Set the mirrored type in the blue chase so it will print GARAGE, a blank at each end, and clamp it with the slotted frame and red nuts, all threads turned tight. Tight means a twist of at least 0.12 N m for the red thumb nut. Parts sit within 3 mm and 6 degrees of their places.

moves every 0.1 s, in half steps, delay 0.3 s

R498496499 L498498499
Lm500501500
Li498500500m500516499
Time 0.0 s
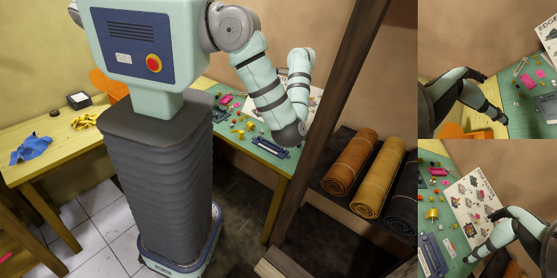C540 R586614461500600500540500592081t513490603i518589604m503590605e556597375 L497596542500600500460500408081t513510603i518411604m503411605e435595493

Li497500500m500537488
Li496500500m501547468
Li497500500m502536463
Lm501517472
Li499500500
Lm500502494
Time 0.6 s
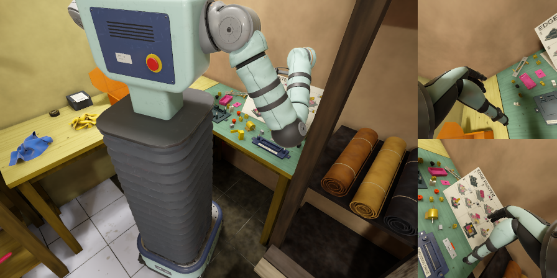C540 R586614461500600500540500592081t513490603i518589604m503590605e556597375 L497596542500600500460500408065t513510603i514411604m504454585e435595493

Li500501500m500500496
R490502494 L486500502500504500500t500494501i500506501e484502508
R479510489 L470506504500510500500t500489501i500511501e455504520
R460522481 L447514509500516500500t500488501i500514501e420502533
R446532473 L427520512500520498500t500487500i500513500e396502530
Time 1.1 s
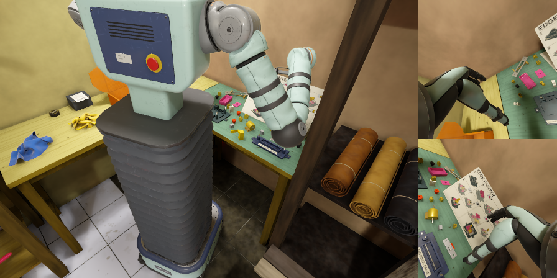C540 R585615460500600500540500592081t513490603i518589604m503590605e555598375 L497596542500600500459500409059t513509604i513414605m505463563e434596494

R435540465 L411528514500524498500t500488500i500506500e392508513
R430544462 L405530516500524500500t500495500i500505500e396508496
R432544461 L405530516500524500500i500501500
R439542464 L405530516500524500500t500489499i500513499m500500499
R451534471 L405532516498524500500t500499500i500502500m501500500
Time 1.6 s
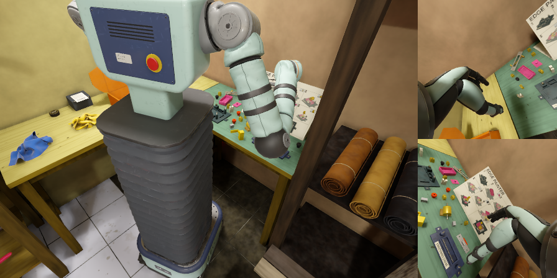C540 R571625453500600500540500592081t513490603i518589604m503590605e538601365 L477603546500600500442500419033t513492605i513429605m505463563e407597498

R466524482 L405532518498524500500t500492499i500509499m500500499
R481512490 L407532517500524500500t500502500i500496500m500500501e426494469
R493504496 L405532518500524500500e436494469
L407532517500524500500e441488472
L407530517500522502500e448484476
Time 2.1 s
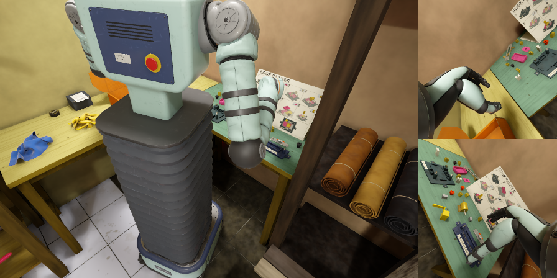C540 R560633446500600500540500592081t513490603i518589604m503590605e525599358 L453611550500600500426500433024t513486604i513437605m505463562e386596493

L409528517500524502500e458484480
L417528515500524500500m500500499e466486488
L433522511500520500500e476488494
L452516508500518502500e487492499
L474506504500512502500
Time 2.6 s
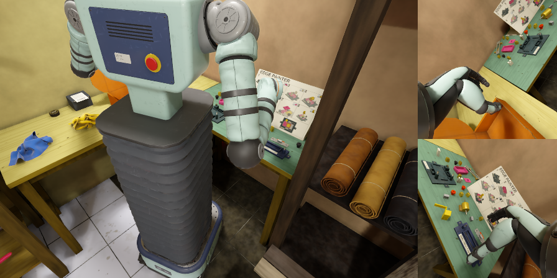C540 R559634446500600500540500592081t513490603i518589604m503590605e524599357 L425621555501600500412501453028t513488604i513433605m505463563e369592485

L492500502
hold
hold
hold
hold
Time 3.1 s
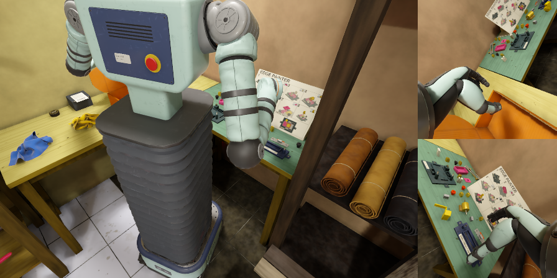C540 R559634446500600500540500592081t513490603i518589604m503590605e524599357 L418624556500600500408500461028t513489604i513433605m505463562e367591484

hold
R501496498 L501496498
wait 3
B500500498
B499500493
B499501486
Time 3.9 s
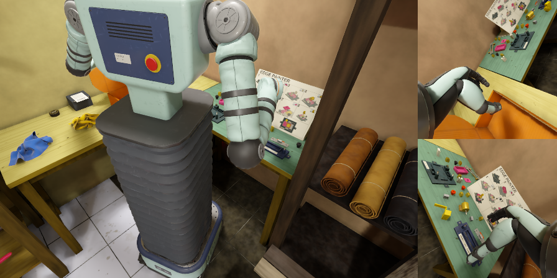C540 R559633446500600500540500592081t513490603i518589604m503590605e524599357 L418624556500600500408500461028t513489604i513433605m505463562e367591484

B498501479
L500496500 B497502472
B497502465
B497502459
B496503454
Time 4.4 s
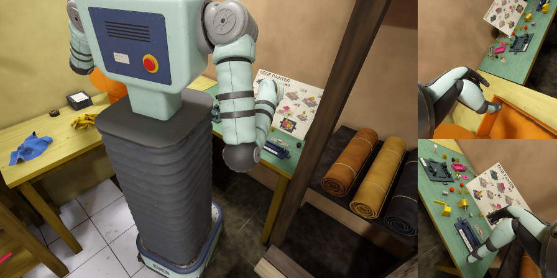C540 R560633440500600500545500589081t513490603i518589604m503590605e521599354 L425624558500600500406500466028t513489604i513433605m505463562e369591488

B495503448
B495503442
B494504438
B494505433
B494504429
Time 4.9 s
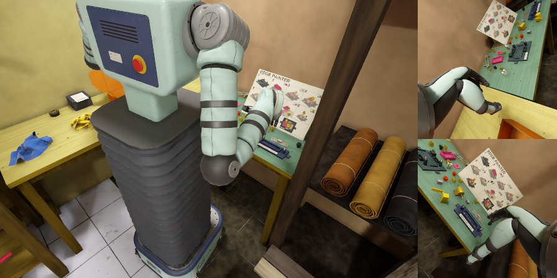C540 R559633421500600500560500580081t513490603i518589604m503590605e506599344 L447624561500600500401500483028t513489604i513433605m505463562e379591501

B493504426
B493505424
B493505421
B493505420
B493505418
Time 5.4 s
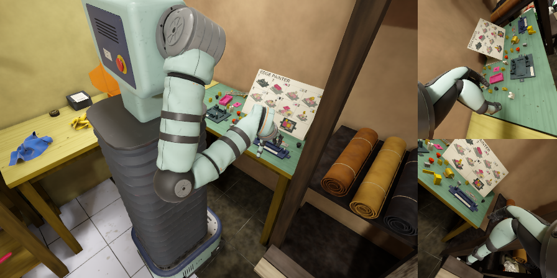C540 R551633393500600500579500561081t513490603i518589604m503590605e480599333 L481624558500600500401500510028t513489604i513433605m505463562e398591518

B493505418
B493505419
B492505419
B493505420
B493505423
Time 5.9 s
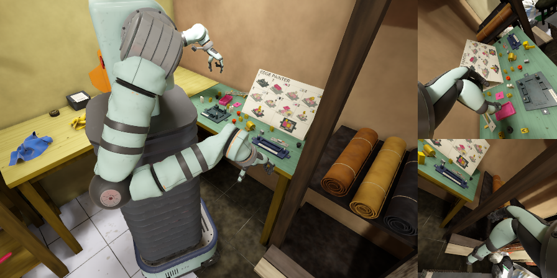C540 R533633365500600500594500533081t513490603i518589604m503590605e447599330 L517624543500600500409500541028t513489604i513433605m505463562e427591531

B493505426
B494504429
B494504432
R502498500 B494504436
B495504441
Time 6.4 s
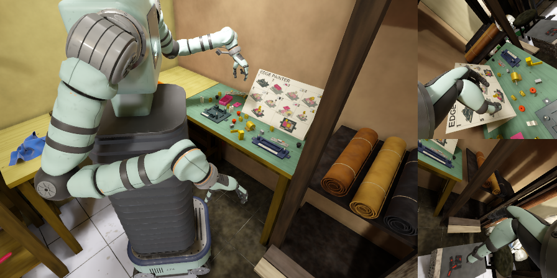C540 R508633344500600500600500504081t513490603i518589604m503590605e416599336 L546624519500600500425500566028t513489604i513433605m505463562e457591534

B495503446
B496503451
B496502457
B497502464
B497502470
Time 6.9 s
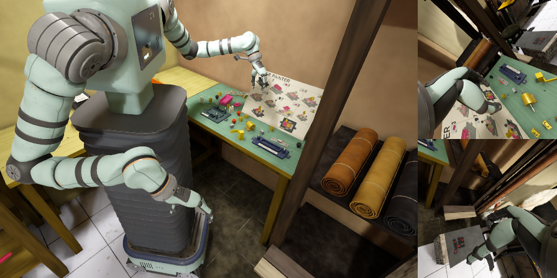C540 R486633334500600500598500480081t513490603i518589604m503590605e393599348 L563624495500600500442500582028t513489604i513433605m505463562e480591530

B498501476
B499501483
B499501491
hold
hold
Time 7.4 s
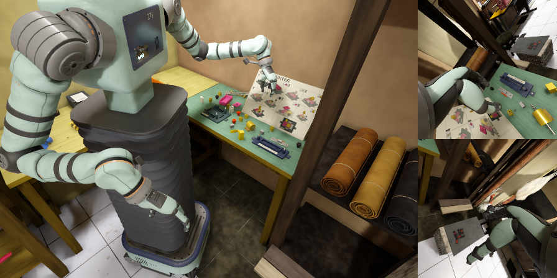C540 R473633330500600500595500469081t513490603i518589604m503590605e382599357 L570624481500600500453500588028t513489604i513433605m505463562e493591526

hold
hold
R500500498 L500498498
R500508500e495504489 L500508500e504494517
R500522500e492512477 L500522500e508494531
R498534500e492524475 L498536500e508506531
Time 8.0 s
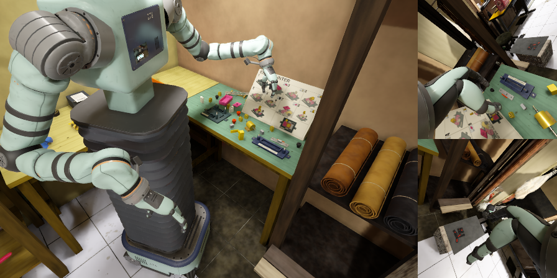C540 R472633330500600500595500468081t513490603i518589604m503590605e381599358 L570624480500600500454500589028t513489604i513433605m505463562e494591525

R498544499e493530479 L500544500e509514527
R500550498e493532481 L500548498e510518522
R500546500e496532484 L500544498e508522516
R500540500e497532486 L500540500e508522515
R498540499e497532488 L500538500500500500500e508522515
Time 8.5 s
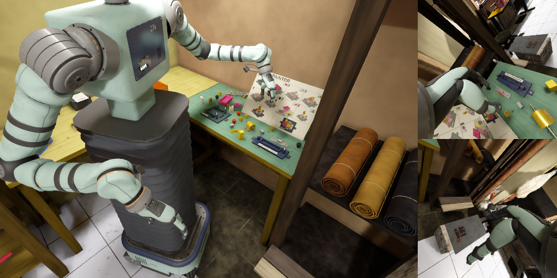C540 R472645330500600500595500468081t513490603i518589604m503590605e379605353 L570635480500600500453500589028t513489604i513433605m505463562e496593532

R498540499500500500500e497532488 L498540500e507524513
R500540500e499532488 L498540500e507524513
R500538500e499530490 L500536498e509522512
R500536498e499528490 L500534498e509520512
R500534498e499526488 L500534500e509516512
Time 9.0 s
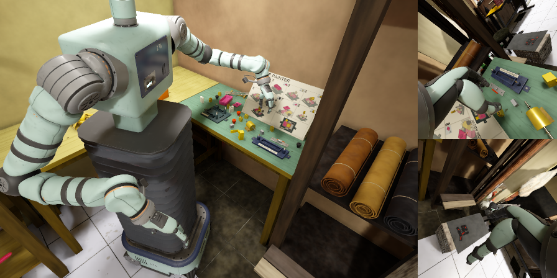C540 R472656330500600500595500468081t513490603i518589604m503590605e378612350 L570647480500600500454500589028t513489604i513433605m505463562e498599536

R500530500e498524486 L498528500e510510514
R500518500e496520484 L498516499e510502516
Re497508488 Le509492512
L500496500
hold
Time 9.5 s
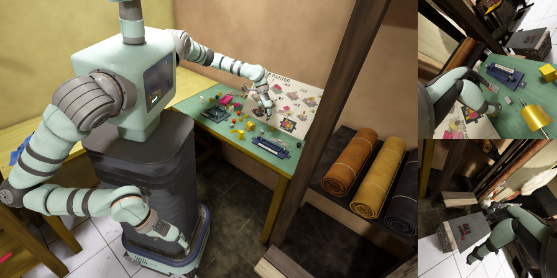C540 R472666330500600500595500468081t513490603i518589604m503590605e377620347 L570656480500600500454500589028t513489604i513433605m505463562e500603539

hold
hold
L500510498
L499522496
L499532496500502498500
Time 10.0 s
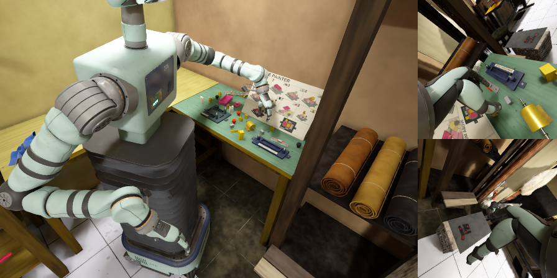C540 R472666330500600500595500468081t513490603i518589604m503590605e377621345 L570656480500600500454500589028t513489604i513433605m505463562e501602541

L501538496
L501534496
L501524498
L500510498
hold
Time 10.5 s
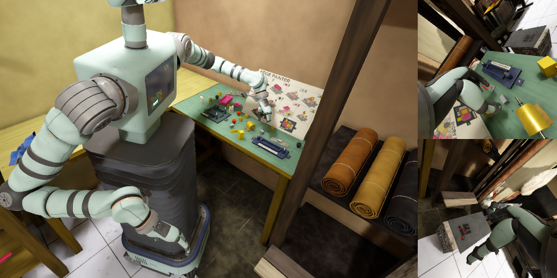C540 R472666330500600500595500468081t513490603i518589604m503590605e377621345 L570664479500600499454501589028t513489604i513433605m505463562e501607538

hold
hold
L500510500t500494500i500505500
L500522500t500489500i500511500
L500528500502500500500t500488500i500511500
L500532500t500492500i500508500
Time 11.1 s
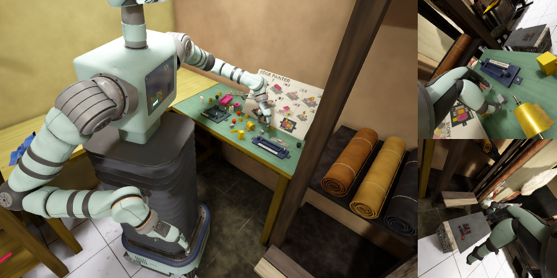C540 R472666330500600500595500468081t513490603i518589604m503590605e377621345 L571667479500600500454501589028t513488604i513433605m505463562e501610537

L500528500t500497499
L500522500t500501500i500501500
L498512500t500501500
Lt500495499i500506499m500500499
Lt501488497i501512497m500500497
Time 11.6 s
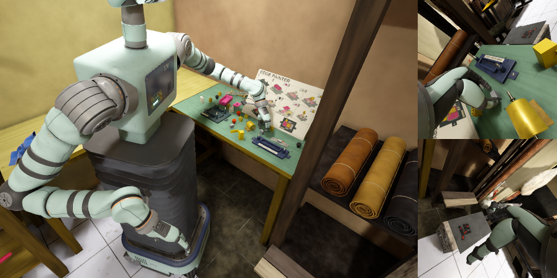C540 R472666330500600500595500468081t513490603i518589604m503590605e377621345 L571675479500600500454500589011t513477604i513444605m505463562e501613534

Lt500501500i500499500m500500501
Lt500496499i500503499m500500501
Lt501490497i502509497m500500499
Lt501485496i502515495
L500494498m500500497
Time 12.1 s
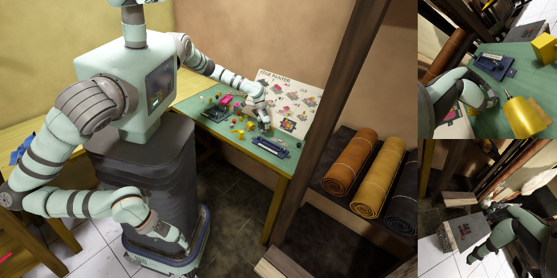C540 R472666330500600500595500468081t513490603i518589604m503590605e377621345 L571677479500600500454500589009t513476604i513446605m505463561e501614534

L500478498m500500497
L500460498500498500500t501486496
L502442485500484500500m500500497
L509432469500468500500
L519442444500464500500e524498488
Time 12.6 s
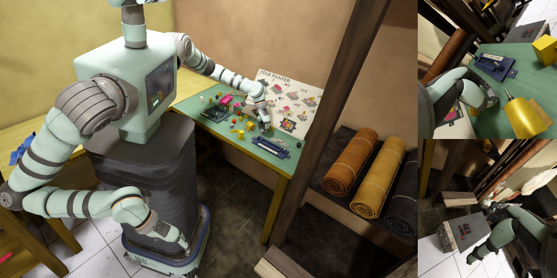C540 R472666330500600500595500468081t513490603i518589604m503590605e377621345 L571674479500600500454500589007t513475604i513447605m505463558e501612535

L527460421498462500500m500500498e536526462
L531478410498462500500e541542442
L532492407500462500500
L530504414500460500500m500499498
L524514424500460500500
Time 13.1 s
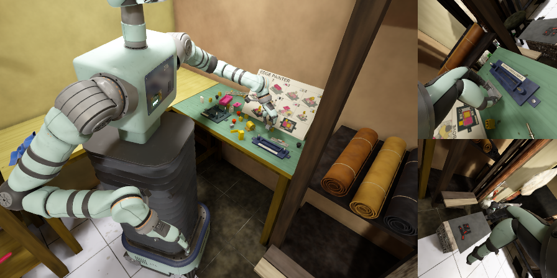C540 R472666330500600500595500468081t513490603i518589604m503590605e377621345 L575661467500600501432500574007t513475604i513447605m505463555e506612533

L514520449500462498500
L505520472500458498500
L501514489500438500500
L500504498500416500500
L498500500500402500500
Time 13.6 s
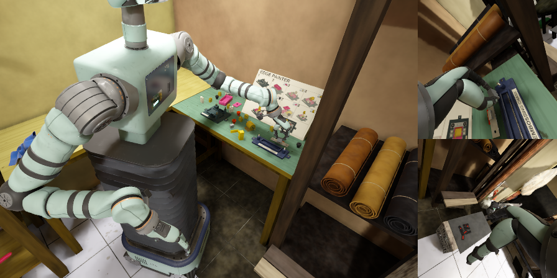C540 R473666330500600500595500468081t513490603i518589604m503590605e377621345 L583664446500600501410499544008t513475604i513447605m505462553e515624513

L498498500502396500500
L496498501502398500500
L494500501502410500500e494508394
L494500501502446500500
hold
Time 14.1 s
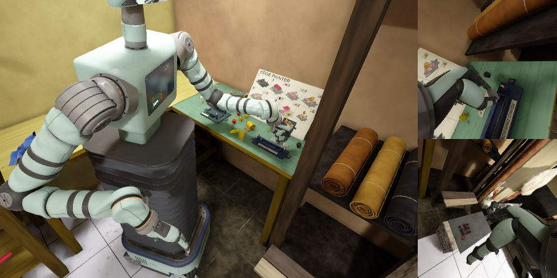C540 R472666330500600500595500468081t513490603i518589604m503590605e377621345 L584665444499600499406499467008t513475604i513447605m505462553e510637488

hold
hold
hold
hold
hold
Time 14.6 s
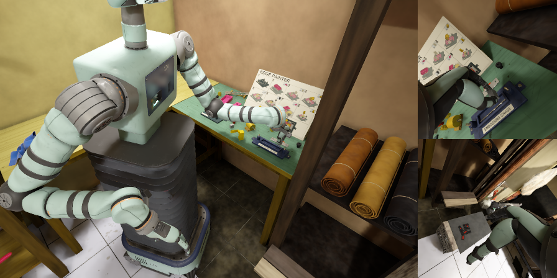C540 R472666330500600500595500468081t513490603i518589604m503590605e377621345 L584666444500600500428500430008t513475604i513447605m505462553e509638473

L499498502500498500500
hold
L499498502
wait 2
L497502503
L495508505
L497512505
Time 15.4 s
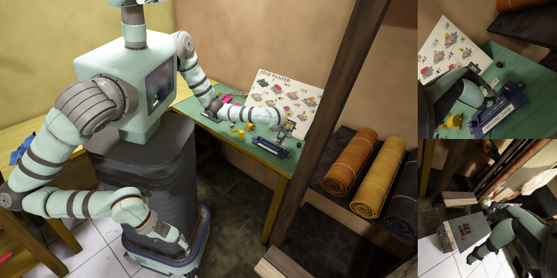C540 R472666330500600500595500468081t513490603i518589604m503590605e377621345 L584666445500600500429500430008t513475604i513447605m505462553e509638473

L499514502
L499516502
L499518502498500499500
L500516502
L500510500
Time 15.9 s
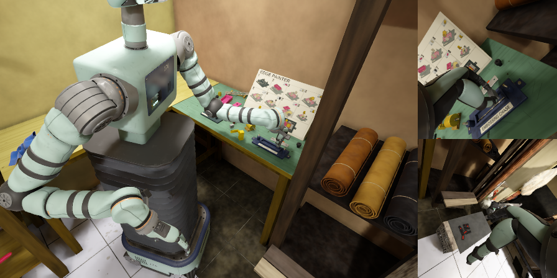C540 R472666330500600500595500468081t513490603i518589604m503590605e377621345 L583669445500600500429500430008t513475604i513447605m505462553e508638474

L500506498
L501502498
hold
L500498500
L500498500
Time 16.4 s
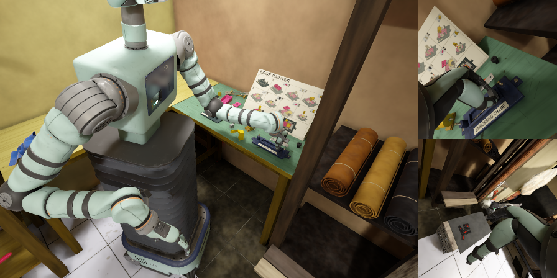C540 R472666330500600500595500468081t513490603i518589604m503590605e377621345 L583674445500600499429500430008t513475604i513447605m505462553e508638475

hold
hold
L498498500t501489497i502510497
L498500500t500496499i500504499e505498505
L499500502t500501500i500499500
L499500502t500501500i500499500
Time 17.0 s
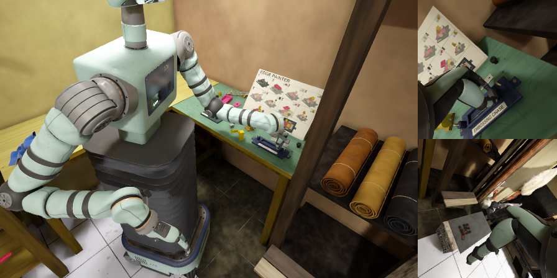C540 R472666330500600500595500468081t513490603i518589604m503590605e377621345 L584674445500600499429500430008t513475604i513447605m505462553e508638475

Lt500502500i500498500
Lt500502500i500498500
L500492502t500507500i500494500m500500501
L500482502t500511500i500489500m500501505e507496502
L498468500m500502506e506496500
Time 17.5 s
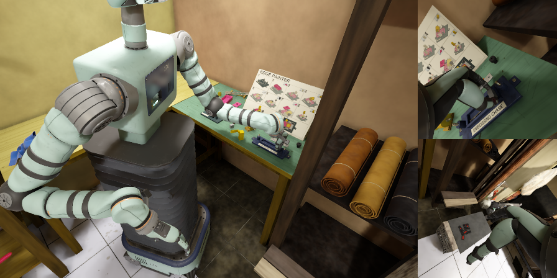C540 R472666330500600500595500468081t513490603i518589604m503590605e377621345 L584675445500600499429500430011t512477604i513445605m505462553e509638476

L497460503t500507500m500501506e501498498
L489454515500508500500i500497500m500500505
L481452530500518502500
L468458553500524502500
L455466575499530502500m500500501
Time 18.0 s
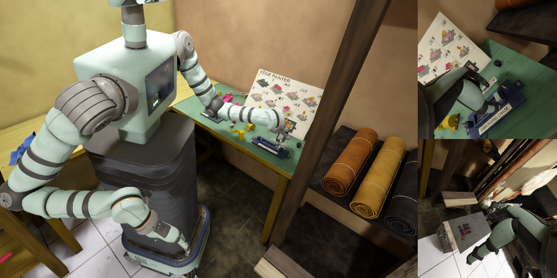C540 R472666330500600500595500468081t513490603i518589604m503590605e377621345 L583668445500600499428499431027t512488604i513434605m505464559e509637476

L450474587499532502500m500500501e452504605
L447482590499532504500e451492616
L447488592499532504500
L447490592499532504500
L447490592499532504500
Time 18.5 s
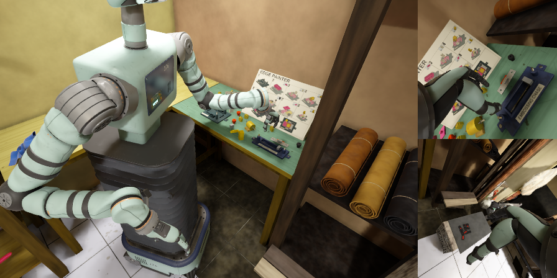C540 R472666330500600500595500468081t513490603i518589604m503590605e377621345 L573658463499600499412498452029t512489604i513433605m505464562e500640494

L447490592499534504500
L449490591499534504500
L451492591499532504500
L451494591501532504500
L453494592500532502500e416430550
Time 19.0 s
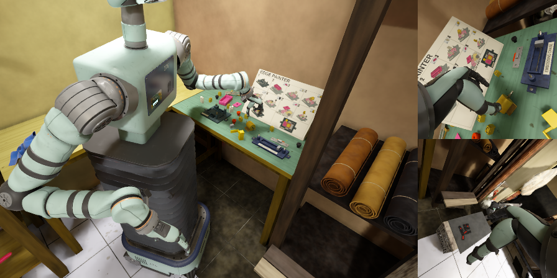C540 R472666330500600500595500468081t513490603i518589604m503590605e377621345 L558656488495600499402495482029t512489604i513433605m505464562e482629526

L456496594500532500500
L458498595500532500500
L465498598502532500500
L471500598501532498500e460450514
L484502601499534496500e479470507
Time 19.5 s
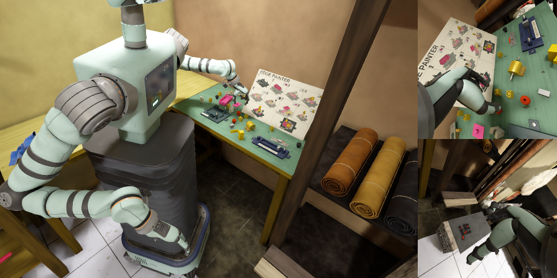C540 R472666330500600500595500468081t513490603i518589604m503590605e377621345 L544655514493600500401493513029t512489604i513433605m505464562e458609544

L497506602499534496500e503488505
L515512599501532498500e532508504
L533516591501532496500e559520504
L558518574499528496500
L575522553500522498500
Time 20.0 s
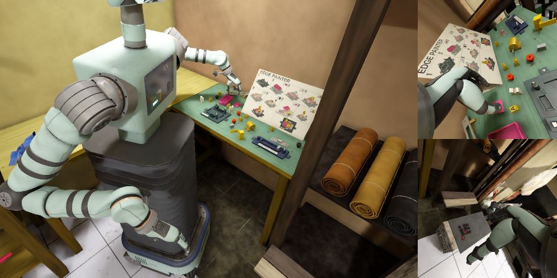C540 R472666330500600500595500468081t513490603i518589604m503590605e377621345 L540656543496600501410496543029t512489604i513433605m505464562e450597548

L579528527501512498500
L574528506501504498500
L556524492
L536518487
R498498499 L516510490
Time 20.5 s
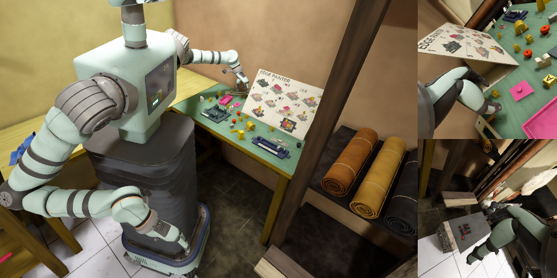C540 R472666330500600500595500468081t513490603i518589604m503590605e377621345 L559664559499600499420500559029t512489604i513433605m505464562e478605546

hold
hold
hold
hold
hold
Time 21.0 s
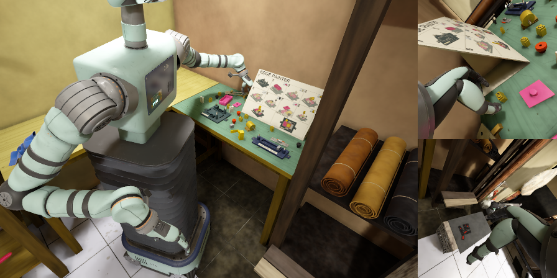C540 R472666330500600500595500468081t513490603i518589604m503590605e377621345 L564668557500600500420499560029t512489604i513433605m505464562e483608544

L501494496
hold
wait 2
L500508498t500494500i500505500
L499520496500500498500t500489500i500511500
L501526498500498498500t500488500i500512500
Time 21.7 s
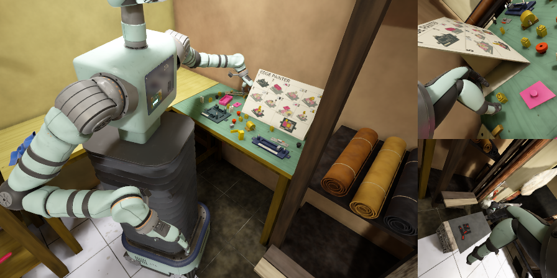C540 R472666330500600500595500468081t513490603i518589604m503590605e377621345 L564667557500600500420499560029t512489604i513433605m505464562e483608544

L500530498t500489500i500510500
L500526498t500498500i500503500
L500520498
Lt500498500i500502500
Lt501495499i501506499m500500499
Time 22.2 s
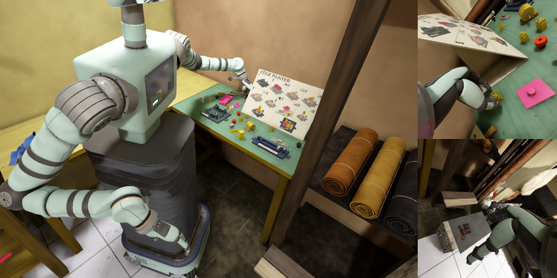C540 R472666330500600500595500468081t513490603i518589604m503590605e377621345 L564674557500600500419500559011t512478604i513444605m505464562e484611542

Lt501489497i501511497m500500497
Lt501485495i502515495
Lm500500497
Li503515495m500500497
hold
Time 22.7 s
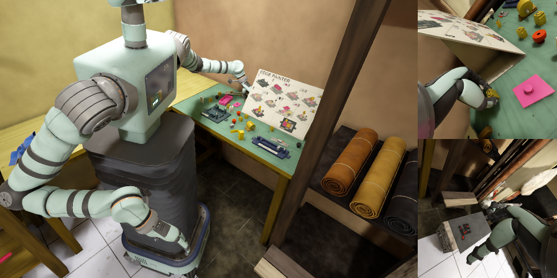C540 R472666330500600500595500468081t513490603i518589604m503590605e377621345 L564677557500600500419500559008t513476604i513447605m505463561e485612541

L498494499m500500497
L494480500t502486496
L488464503500502500500
L469452508500508500500m500500498
L446446507500518500500
